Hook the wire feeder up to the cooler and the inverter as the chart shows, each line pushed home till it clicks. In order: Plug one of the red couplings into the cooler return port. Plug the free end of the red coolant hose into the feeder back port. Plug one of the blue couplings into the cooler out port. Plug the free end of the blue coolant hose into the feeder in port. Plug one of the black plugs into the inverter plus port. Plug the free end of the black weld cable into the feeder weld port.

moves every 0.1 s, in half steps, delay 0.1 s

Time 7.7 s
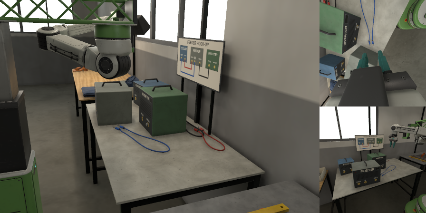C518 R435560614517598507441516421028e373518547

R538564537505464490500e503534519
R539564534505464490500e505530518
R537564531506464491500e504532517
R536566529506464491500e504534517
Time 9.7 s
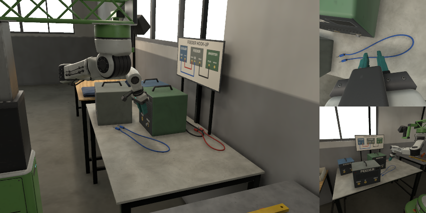C518 R481624601523593529568506427026e386561565

R592520462496464486500
R595520470497464485500
R595518481499466487500
R596518493501466487500e597558532
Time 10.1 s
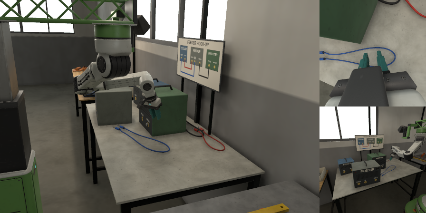C518 R501628593525591532585496447026e401577572

R594520506501464487500e601552527
R592520514502464489500e601548520
R588520526502464489500e599542512
R585522536502464489500e594536508
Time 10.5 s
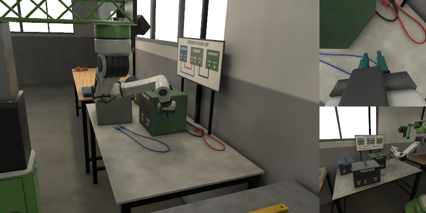C518 R522633594523589539595488471026e423589578

R581524545502464489500e591528505
R577526553503464491500e588520503
R573526562504464488500e584514501
R571526569504464488500e582508502
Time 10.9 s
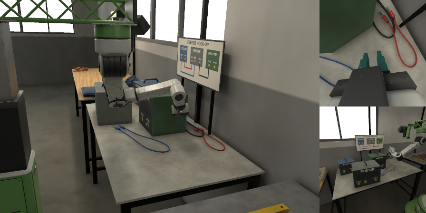C518 R539638604517587546598482498026e443595579

R568528575504464488500e582502502
R565528579504466488500e581496500
R557526577504468488500e574490500
R548522571504472488500
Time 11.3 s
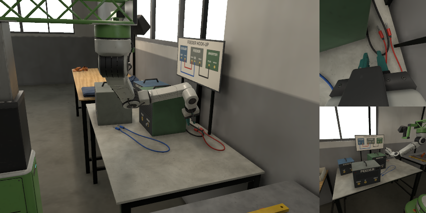C518 R554645620512585551594473523026e462596579

R536514555503480491500
R522508538503488493500
R510502520
R503498508
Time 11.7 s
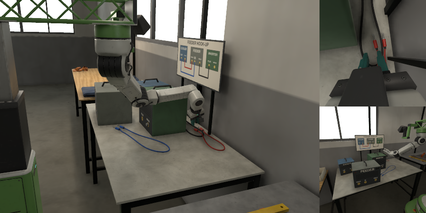C518 R561649630509584554588468535026e474593579

R499496503502500499500
R499498503
R499502503
R506508513498496504500
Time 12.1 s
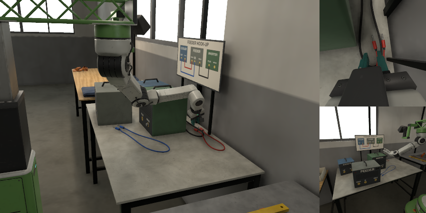C518 R561648630509583554588467535026e474593579

R512514523497490509500
R516520528495488510500
R514526529497490509500
R509532525
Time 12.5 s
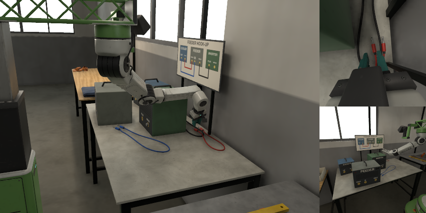C518 R563652635500585552587474542026e483589579

R505534518
R501530513500500500500
R503524508
R500512504
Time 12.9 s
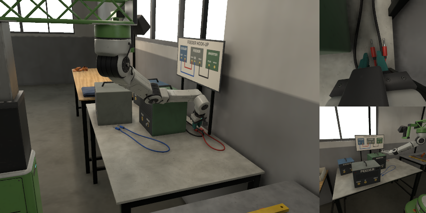C518 R564659639498585552587476543026e491587577

hold
hold
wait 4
R503498501
hold
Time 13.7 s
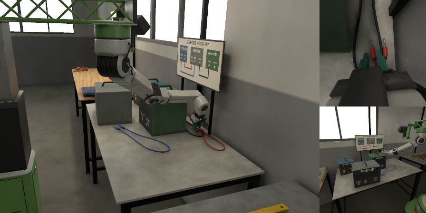C518 R564660639498585552587476543026e492587576

hold
hold
hold
R498504501
R498510501
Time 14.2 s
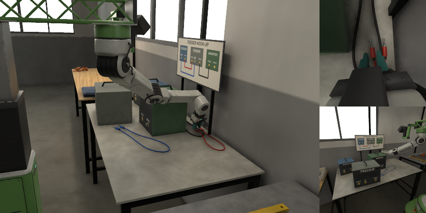C518 R565660640498585552587476543026e492587576

R499512503
R499510503
R499508503
R499510503
